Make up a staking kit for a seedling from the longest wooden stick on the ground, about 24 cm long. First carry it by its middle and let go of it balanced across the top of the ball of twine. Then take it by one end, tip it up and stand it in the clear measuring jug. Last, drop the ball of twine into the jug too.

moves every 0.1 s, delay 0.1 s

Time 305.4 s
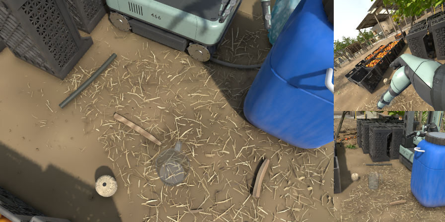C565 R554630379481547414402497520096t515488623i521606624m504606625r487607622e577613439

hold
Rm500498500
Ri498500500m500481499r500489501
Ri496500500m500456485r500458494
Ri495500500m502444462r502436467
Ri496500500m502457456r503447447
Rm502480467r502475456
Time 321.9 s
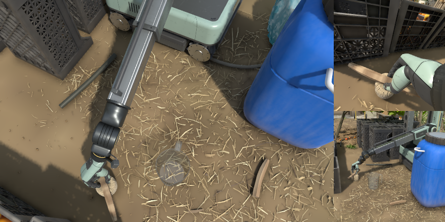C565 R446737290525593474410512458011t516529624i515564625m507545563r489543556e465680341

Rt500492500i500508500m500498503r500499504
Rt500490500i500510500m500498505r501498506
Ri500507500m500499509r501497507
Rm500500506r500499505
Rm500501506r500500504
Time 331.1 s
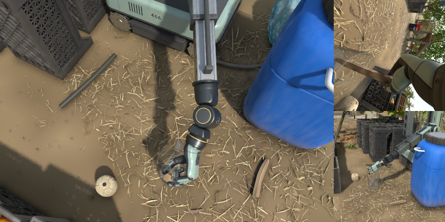C565 R505709291418549469542513410011t515528624i515565626m507544563r490542556e532670354

Rt500493500i500507500m500500502r500499503
Rt500490500i500510500m500500506r500499505
Rt500489500i500511500m499499508r500498506
Rt500493500m499499507r500499506
Rm499500505r500499505
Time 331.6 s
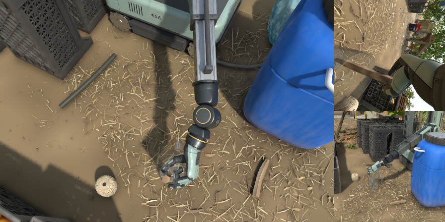C565 R505709291418549469542513410027t515518624i515576626m506543570r490540561e532670354

Rm500500503
Rr500500502
Rm500500501
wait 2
R506490502
R511478504
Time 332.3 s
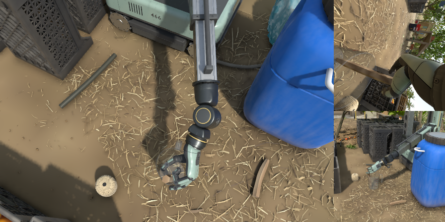C565 R505709291418549469542513410031t515515624i515579626m506543574r490540566e532670354

R519460507500501500500
R521446508500502498500
R512437506500507493500
R496438503499512487500
R473454498498519479500
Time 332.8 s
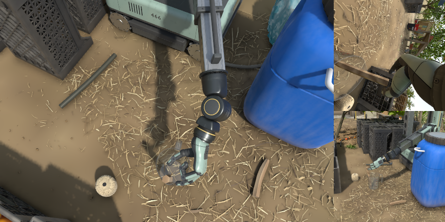C565 R510693293419551471540512409031t515515624i515579626m506543574r490540566e537653356

R454474495497524474500
R442492493496528470500
R436503493495530468500
R433511494493530467500
R431517495492530467500
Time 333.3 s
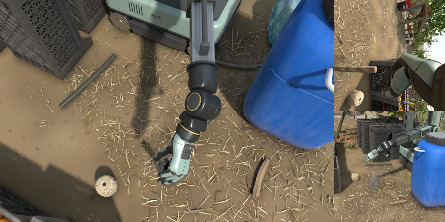C565 R493687292436576492511499401031t515515624i515579626m506543574r490540566e519643347

R429525497490530469500
R429532498489529470500
R431541500487528473500
R434547501486526476500
R438553503485524478500
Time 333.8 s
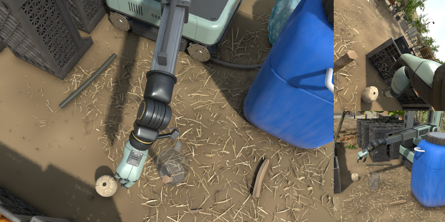C565 R469699291470595499471490405031t515515624i515579626m506543574r490540566e491650343

R442556503485523481500
R451561503486520483500
R462563501488517487500
R475557500491512491500
R487546499
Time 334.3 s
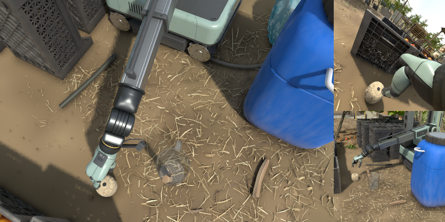C565 R451718291490599488445485418031t515515624i515579626m506543574r490540566e476666345

R494529499497504497500
hold
hold
hold
hold
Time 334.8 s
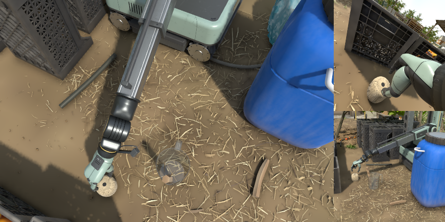C565 R448731291494598484438484423031t515515624i515579626m506543574r490540566e472678345

hold
Rt500497501i500504501m500500505r500500501
Rt500489502i502513501m499503521r500498513
Rt500480501i504521500m498525543r499511539
Rt500477498i504519498m498548544r497547554
Rt500483497i502512498m499558530r498565542
Ri503507498r499550518
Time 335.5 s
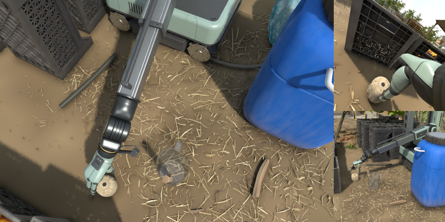C565 R448731291494598484438484423069t515497625i518598626m504563615r489549605e472678345

Rm500521501r500529500
Rm500507499r500511498
hold
hold
Rr500501500
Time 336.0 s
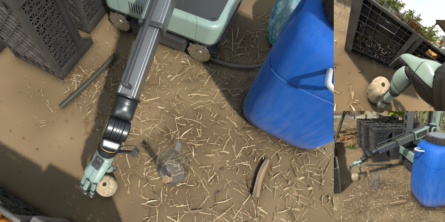C565 R448731291494598484438484423096t515488623i521605624m504606625r488606622e472678345

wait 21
R500504500t500501500m500499500r500499500
R500509499t500503501i500498501m500497500r500497500
R500517498
R499523498t500504501i500495501r500499500
R499528497i500498501r500497500
R499531498t500507502i500497501m500498501r500495500
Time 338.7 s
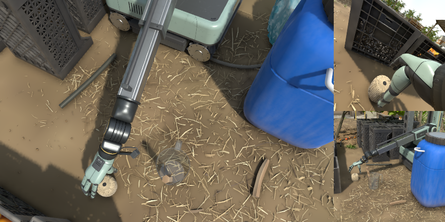C565 R448735290494598484438484423096t515491624i521603625m504603625r488604622e472681345

R499530497t500501500i500499500m500498500r500499500
R499528498t500502500i500496500m500495500r500498500
R500523498t500501500i500499500m500500499r500498500
R500517499t500499500i500505499m500499500r500499500
R500510499t500500499i500504498m500498500r500498500
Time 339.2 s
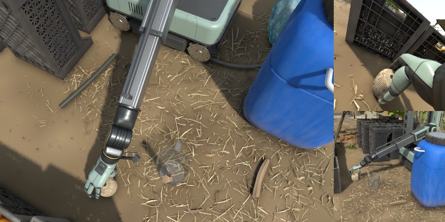C565 R447747289494598484438484423087t515496625i521595627m504600625r488599622e472693343

Rt500500499i500503498
Ri500501499m500498500
Rt500502500i500501498m500498500r500498500
Rt500505500i500508498m500495500r500495500
Rt500509500m500491500r500492500
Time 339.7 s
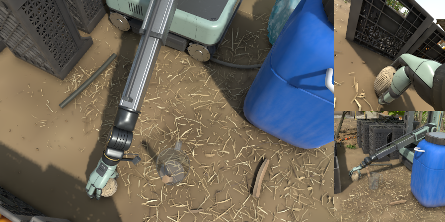C565 R447749289494598484438484423085t515496624i521596627m504597625r488598622e472694343

Rt500511500m500489500r500490500
Rt500502500i500497500m500499500r500498500
Rt500504501i500493501m500502500r500501500
Rt500508501i500491502m500501500
Rt500514500i500491501m500496500r500499500
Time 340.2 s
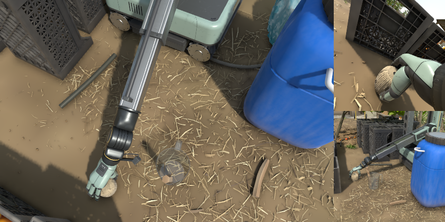C565 R447749289494598484438484423075t515504625i521598626m504591625r488591622e472694343

Rr500498500
Rm500494500
Rt500510500i500497500m500493500r500498500
Rt500510499i500497500m500492499r500498500
hold
Rt500511499i500497500
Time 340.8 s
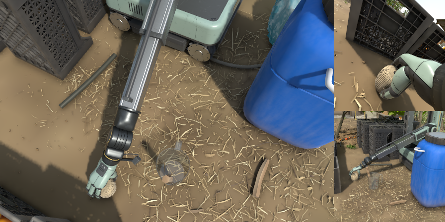C565 R447749289494598484438484423068t516509625i521592626m504591625r488588622e472694343

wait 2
R501488500
R503476501
R505458501500501500500
R508443502
R511432504500503500500t499513499i500497500m501491500r500498500
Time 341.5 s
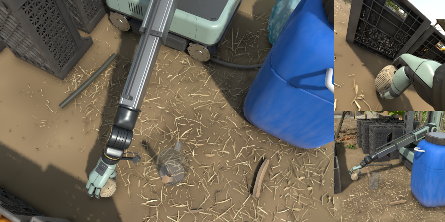C565 R448744289494598484438484423067t516509624i521591626m504591625r488588622e472690344

R516427507500505499500
R523429513500508498500
R532435520500512497500
R542446528499517496500
R549457534499521496500
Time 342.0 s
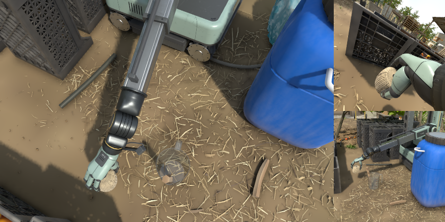C565 R456717294495599484431485429066t515510624i521590626m504591626r488586622e483664348

R553467538499524495500
R556476540499525495500
R560482538499525494500
R564487534499525495500
R569493524499523495500
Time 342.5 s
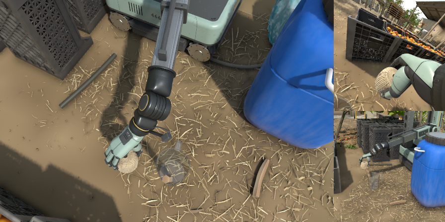C565 R474707306497599484414489450066t515510624i521590626m504591626r488586622e501655355

R572499513499520496500
R572505499499516496500
R568509489500512497500
R555513485500508498500
R540514487500505499500
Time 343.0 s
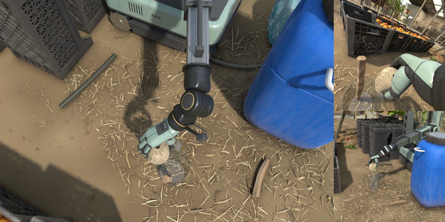C565 R502707310498598483403494475066t515510624i521590626m504591626r488586622e530655353

R523511492500503499500
hold
hold
hold
hold
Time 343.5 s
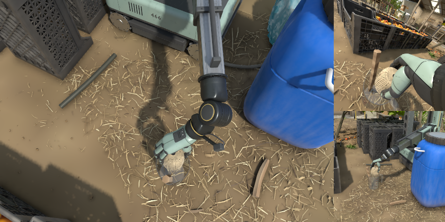C565 R509710308498598483402495479066t515510624i521590626m504591626r488586622e535657350

Rt501512499i500497500r500499500
R500500500
R500507498
R500515496
R500521495
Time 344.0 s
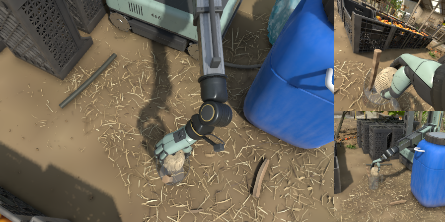C565 R510712307499599483402495479066t516510624i521590626m504590626r488586622e535659350

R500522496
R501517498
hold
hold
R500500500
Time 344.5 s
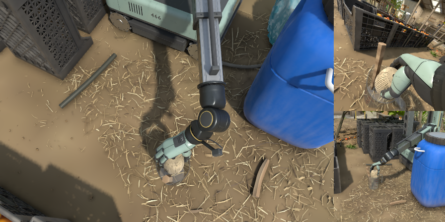C565 R510718306499598483402495479066t516510624i521590626m504590626r488586622e535664349

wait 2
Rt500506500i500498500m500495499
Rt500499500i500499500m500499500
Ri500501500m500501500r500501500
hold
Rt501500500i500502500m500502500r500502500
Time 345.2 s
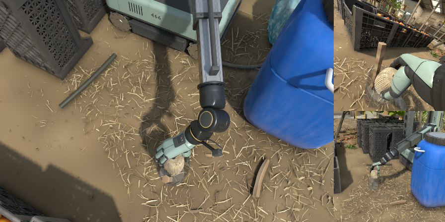C565 R510718306499598483402495479068t516508624i521591626m504591626r488586622e535664349

Rt500496500i500504500m500503500r500505500
Rt499490500i500508500m500506500r500509500
Ri500506500
Ri500503500m500502500
Ri500499500m500499500
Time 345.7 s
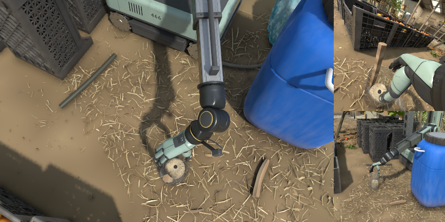C565 R510718306499598483402495479084t515499624i521598626m504597626r488595622e535664349

R500494501i500498500
R501485502i500497500
R502470506t500498500i500500499m500501500r500502500
R504455512
R506447519t500496500i500504500m500504500r500504500
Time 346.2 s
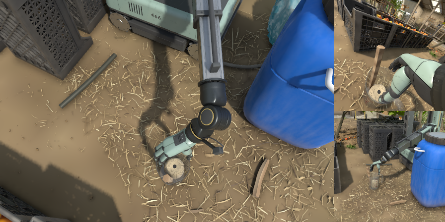C565 R510714307499598483402495479084t515497624i521596625m504596626r488597622e535661349

R508447524
R509451527
R509455528t500497500i500502500m500503500r500503500
R508461525t500497500i500503500m500504500r500504500
R507469521
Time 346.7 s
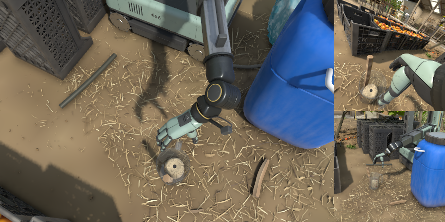C565 R513695316499598483402495479093t515492624i521601626m504601626r488601622e538645358

R505479514
R503487508
hold
hold
hold
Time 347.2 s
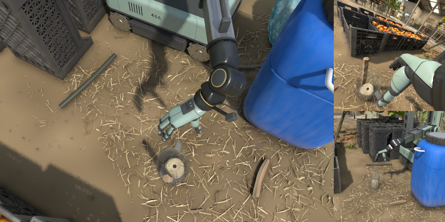C565 R514688320499598483402495479096t515491624i521601626m504603626r488603622e539638364

hold
hold
hold
hold
hold
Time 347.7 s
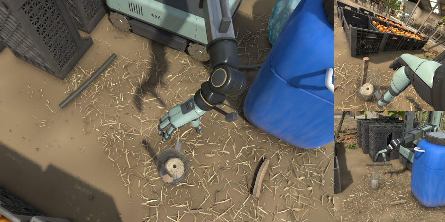C565 R514688320499598483402495479096t515491624i521601626m504603626r488603622e539638363

hold
hold
hold
hold
hold
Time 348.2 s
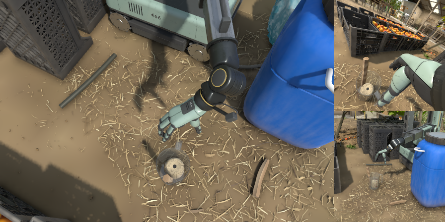C565 R514688320499598483402495479096t515491624i521601626m504603626r488603622e539638364

done
